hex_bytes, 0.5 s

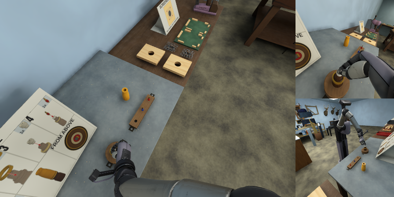R -109 582 103, -55 82 18, 32 0 95, 0, tips 13 35 104, 14 44 106, 6 37 61, -8 34 55. Base. Camera 689, 4 87 50, 100 -4 0

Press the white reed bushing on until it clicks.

7A87FC87F7FD8077FEFFF8078447E780A7B37DF8008017CF8008017E2800800800
